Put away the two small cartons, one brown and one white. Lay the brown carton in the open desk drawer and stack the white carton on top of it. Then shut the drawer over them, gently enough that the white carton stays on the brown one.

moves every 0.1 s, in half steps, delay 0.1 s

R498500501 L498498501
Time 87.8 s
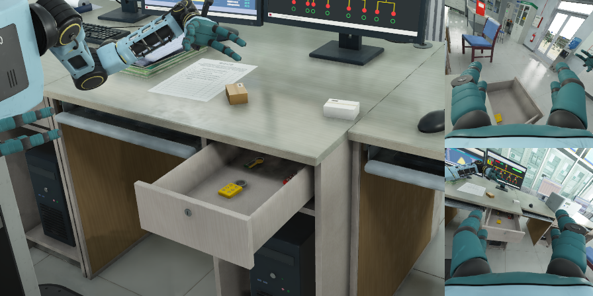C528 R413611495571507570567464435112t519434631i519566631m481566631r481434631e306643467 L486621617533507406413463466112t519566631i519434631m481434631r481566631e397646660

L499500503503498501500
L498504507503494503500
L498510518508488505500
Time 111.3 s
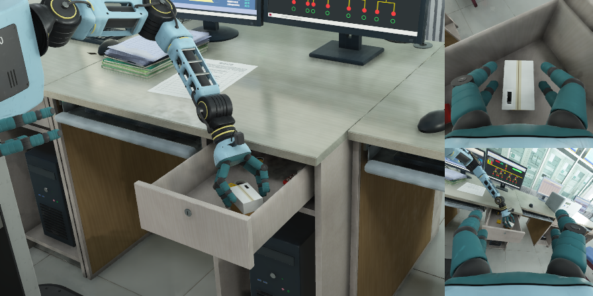C528 R413611495571507570567464435112t519434631i519566631m481566631r481434631e306643467 L499696569529572437409500458068t519542631i519458631m481456632r481544632e447613655

hold
L498486501r500501500
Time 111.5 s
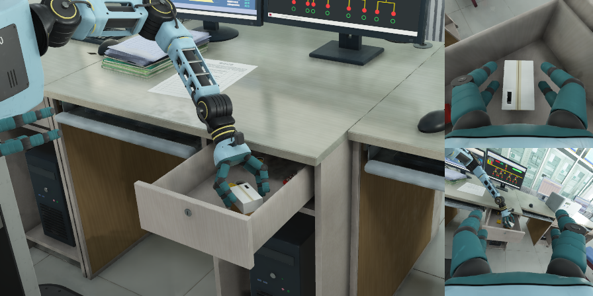C528 R413611495571507570567464435112t519434631i519566631m481566631r481434631e306643467 L499696569529572437409500458068t519542631i519458631m481457631r481543632e447613655

L498472501m500501500r500499500
L498442501
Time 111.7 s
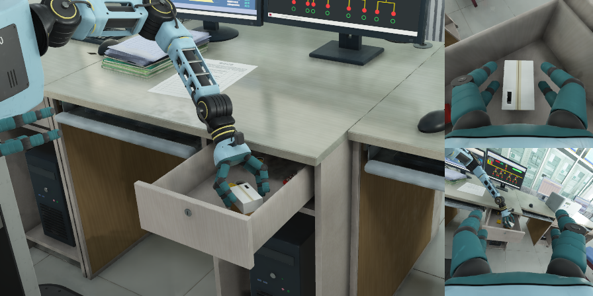C528 R413611495571507570567464435112t519434631i519566631m481566631r481434631e306643467 L499695569529572437409500458068t519542631i519458631m481457631r481544632e447612656

L498420501
L497404499500488500500
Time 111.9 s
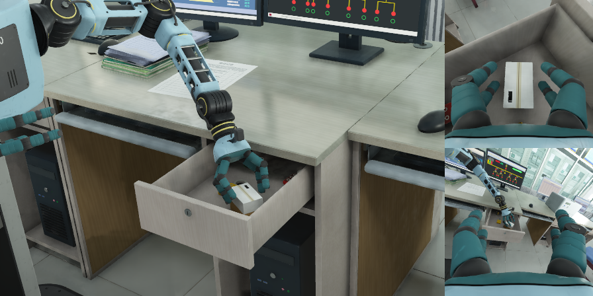C528 R413611495571507570567464435112t519434631i519566631m481566631r481434631e306643467 L499691569529572437409500458068t519542631i519458631m481458631r481543632e446609657

L495398498500474500500
L493396492501460502500
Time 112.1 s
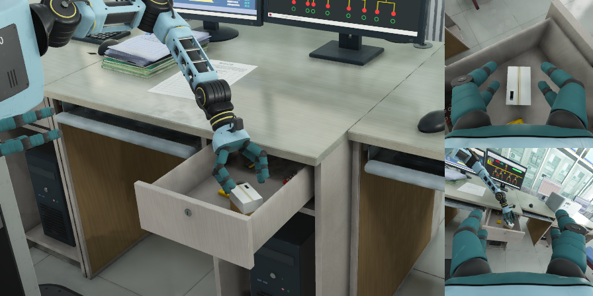C528 R413611495571507570567464435112t519434631i519566631m481566631r481434631e306643467 L499683569531572438411500455068t519542631i519458631m481458631r481543632e445606660

L488398483501454502500
L476414462500450500500
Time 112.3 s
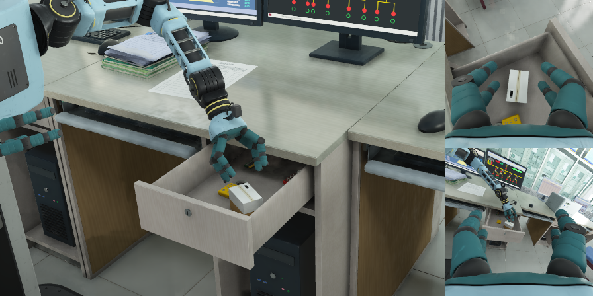C528 R413611495571507570567464435112t519434631i519566631m481566631r481434631e306643467 L499675568537573442416500446068t519542631i519458631m481458631r481543632e443603661

L464432441500448500500
L452454422499446498500
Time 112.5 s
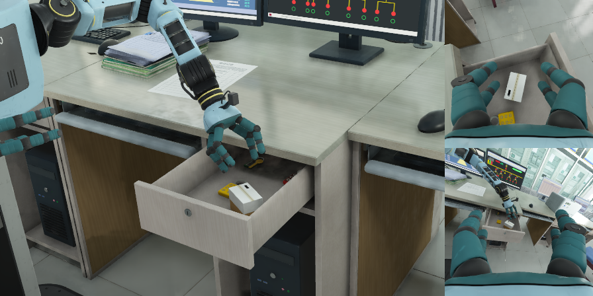C528 R412611495571507570567464435112t519434631i519566631m481566631r481434631e306643467 L497668566544573448424500435068t519542631i519458631m481458631r481543632e445604660

L446470409497446499500e559564417
L442484404497446499500
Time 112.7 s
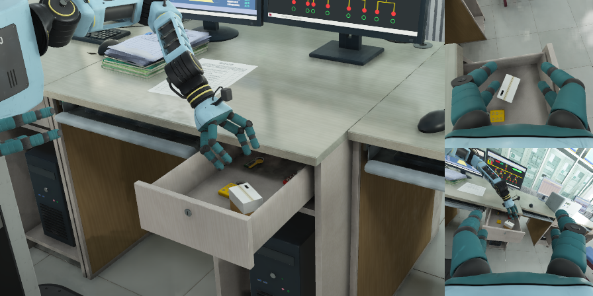C528 R413611495571507570567464435112t519434631i519566631m481566631r481434631e306643467 L494665559551573455434500425068t519542631i519458631m481458631r481543632e449609655

L440494400498446501500
L438502401500448500500
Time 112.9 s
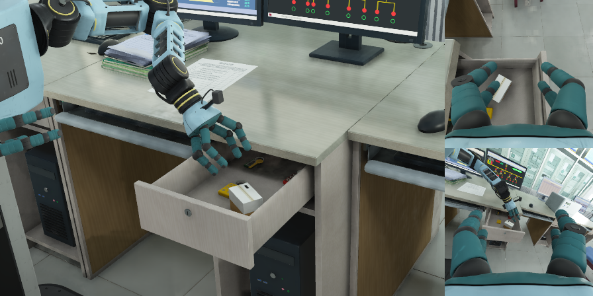C528 R413611495571507570567464435112t519434631i519566631m481566631r481434631e306643467 L489663552557573463446499416068t519542631i519458631m481458631r481543632e454615645

L438508401500448500500
L437516404501448502500e522568326
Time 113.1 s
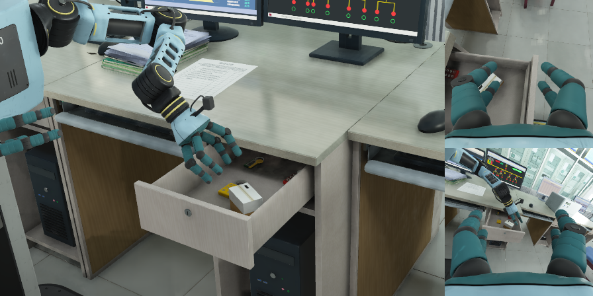C528 R413611495571507570567464435112t519434631i519566631m481566631r481434631e306643467 L485664544562573471459499409068t519542631i519458631m481458631r481543632e458622633

L436524406501448502500e511544321
L439532409503448501500e499524323
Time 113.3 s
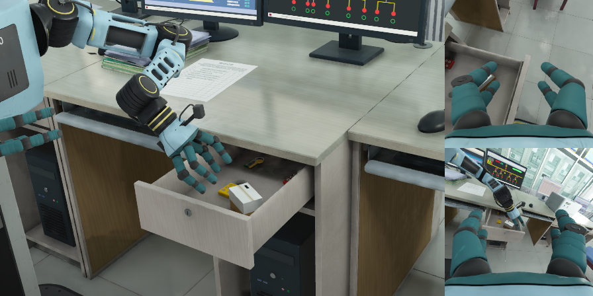C528 R413611495572507570567464435112t519434631i519566631m481566631r481434631e306643467 L481665537565573481473499404068t519542631i519458631m481458631r481543632e459627619

L442542412503448501500e490506331
L449558425503450501500e476500347
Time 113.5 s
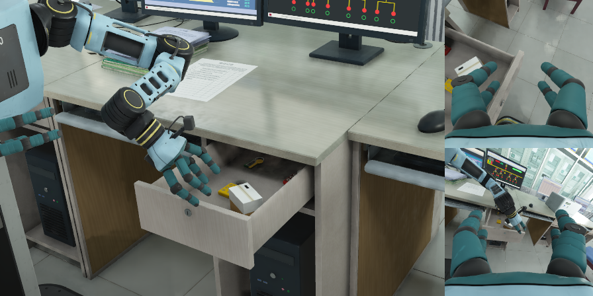C528 R412611495572507570567464435112t519434631i519566631m481566631r481434631e306643467 L476668529567574491488499401068t519542631i519458631m481458631r481543632e459628605

L458572437500450500500e468498365
L470588458500450500500e461500388
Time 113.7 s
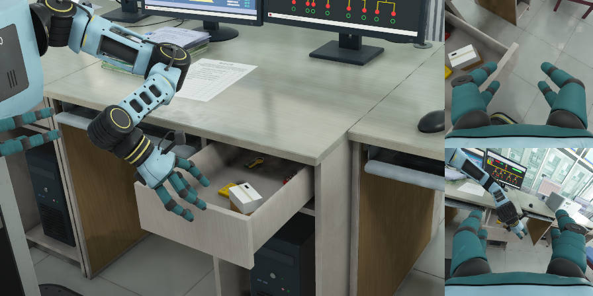C528 R412611495572507570567464435112t519434631i519566631m481566631r481434631e306643467 L472673523567574501502500400068t519542631i519458631m481458631r481543632e457628593

L482596475500450500500e459504404
L492602490498450501500e458504420
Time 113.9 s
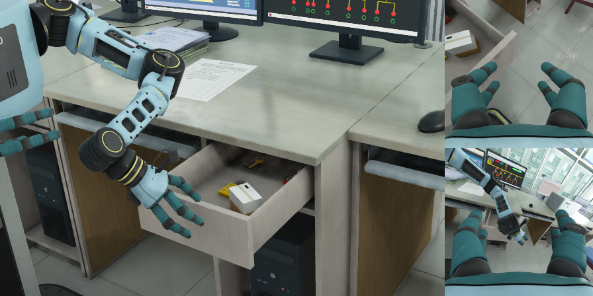C528 R412611495572507570567464435112t519434631i519566631m481566631r481434631e306643467 L470680520567574511516500401068t519542631i519458631m481458631r481543632e453628585

L500600500498452501500e458506430
L512588515498460501500e468504454
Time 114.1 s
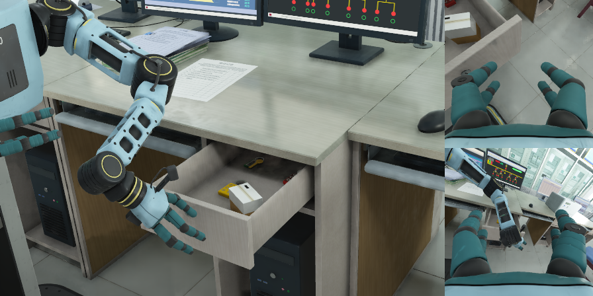C528 R412611495571507570567464435112t519434631i519566631m481566631r481434631e306643467 L470688519564574521530501405068t519542631i519458631m481458631r481543632e450628578

L521572529498472501500e484502480
L526548535
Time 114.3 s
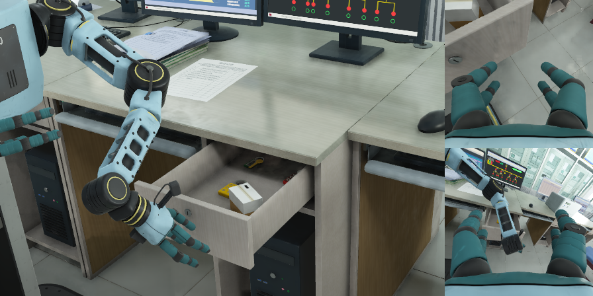C528 R412611495572507570567464435112t519434631i519566631m481566631r481434631e306643467 L470696520562573528541500409068t519542631i519458631m481458631r481543632e448629576

L524526536499494503500
L516510526
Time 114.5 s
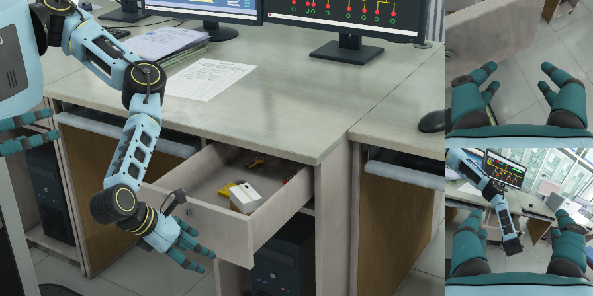C528 R412611495571507570567464435112t519434631i519566631m481566631r481434631e306643467 L473700523560574530545500411068t519542631i519458631m481458631r481543632e448629577

hold
L503500508
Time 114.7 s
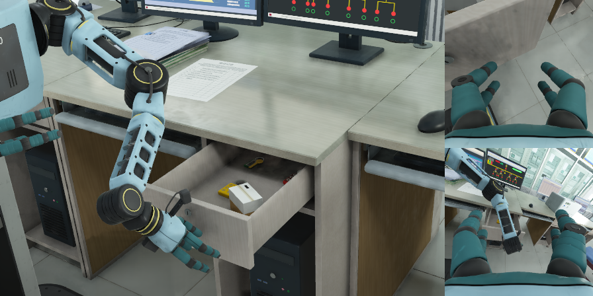C528 R412611495571507570567464435112t519434631i519566631m481566631r481434631e306643467 L474701525560574530545500411068t519542631i519458631m481458631r481543632e449629578

hold
hold
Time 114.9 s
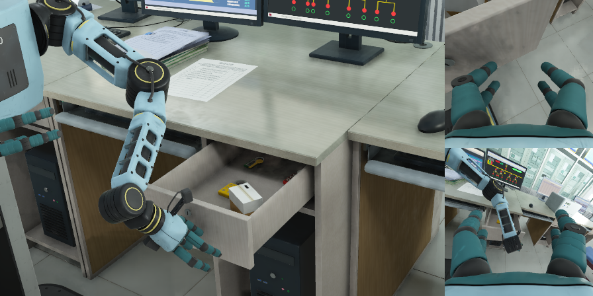C528 R412611495571507570567464435112t519434631i519566631m481566631r481434631e306643467 L474701525560574530545500411068t519542631i519458631m481458631r481543632e449629578

hold
hold
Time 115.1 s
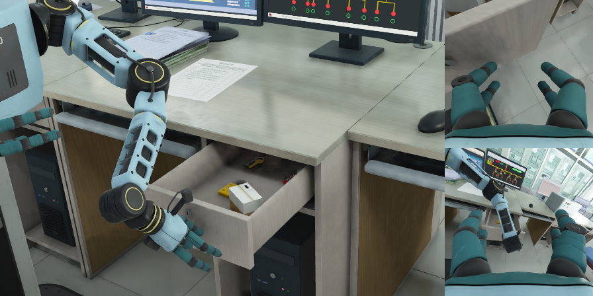C528 R412611495571507570567464435112t519434631i519566631m481566631r481434631e306643467 L474701525560574530545500411068t519542631i519458631m481458631r481543632e449629578

hold
L501500502
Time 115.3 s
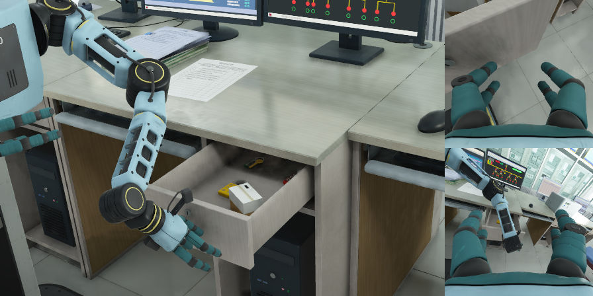C528 R412611495571507570567464435112t519434631i519566631m481566631r481434631e306643467 L474701525560574530545500411068t519542631i519458631m481458631r481543632e449629578

hold
hold
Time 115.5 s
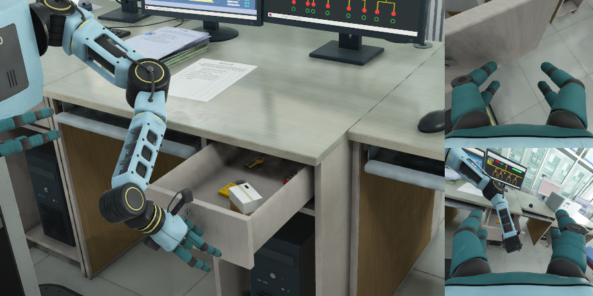C528 R412611495571507570567464435112t519434631i519566631m481566631r481434631e306643467 L474701525560574530545500411068t519542631i519458631m481458631r481543632e449629578

hold
L503500509
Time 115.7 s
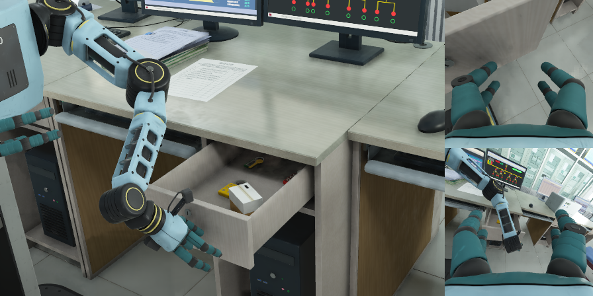C528 R412611495571507570567464435112t519434631i519566631m481566631r481434631e306643467 L474701525560574530545500411068t519542631i519458631m481458631r481543632e449629578

L508498516
L512498521
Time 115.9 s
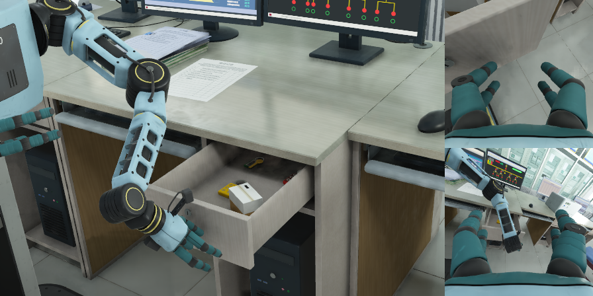C528 R412611495571507570567464435112t519434631i519566631m481566631r481434631e306643467 L474701526560574530545500411068t519542631i519458631m481458631r481543632e450628579

L515498524500498500500
L522500530500496500500
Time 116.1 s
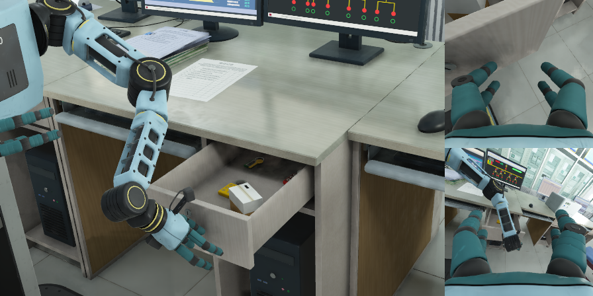C528 R412611495571507570567464435112t519434631i519566631m481566631r481434631e306643467 L475701527560574530545500411068t519542631i519458631m481458631r481543632e451628581

L532500541499494498500
L544500556500492500500
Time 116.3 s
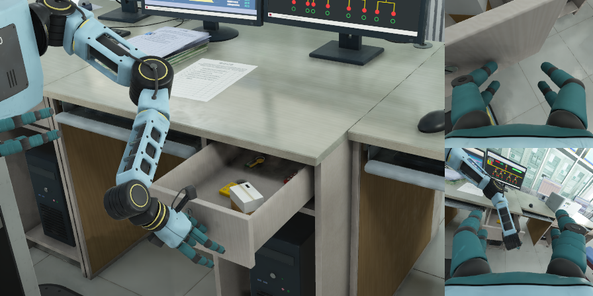C528 R412611495571507570567464435112t519434631i519566631m481566631r481434631e306643467 L477701529559574531546500411067t519542631i519459631m481458631r481543632e452628583

L553500570500492500500
L561500580500490500500
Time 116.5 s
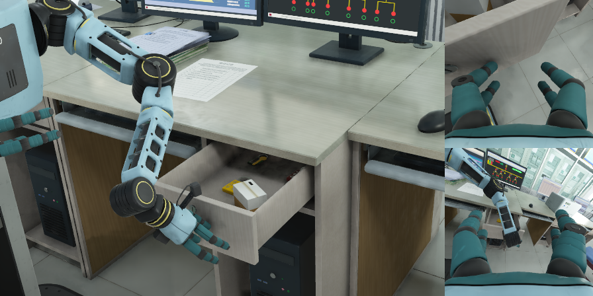C528 R412611495571507570567464435112t519434631i519566631m481566631r481434631e306643467 L480701534559574532548500412067t519542631i519459631m481458631r481543632e454627586

L565500585500490500500i500498500
L566500587500490500500
